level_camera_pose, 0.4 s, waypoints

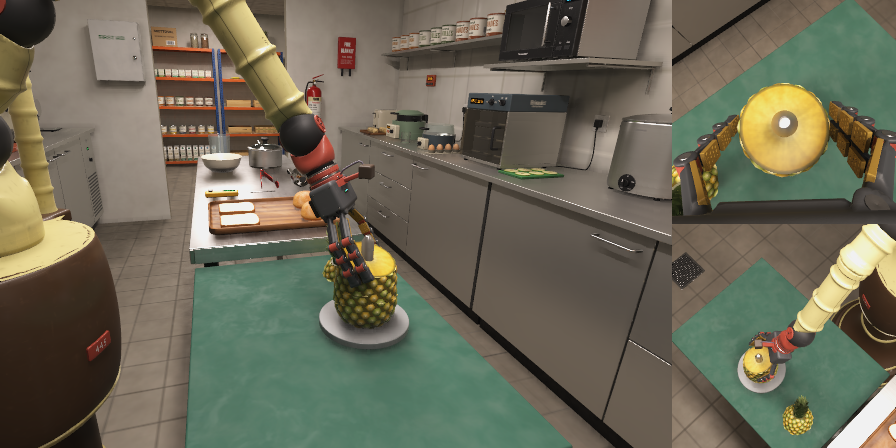R 73 322 690, 48 86 -17, -32 -1 -95, 116. Camera 1299, 1 33 94, 100 -2 0
R518581423548586483468499405116

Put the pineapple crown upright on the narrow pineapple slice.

R518580423548586484468500405132
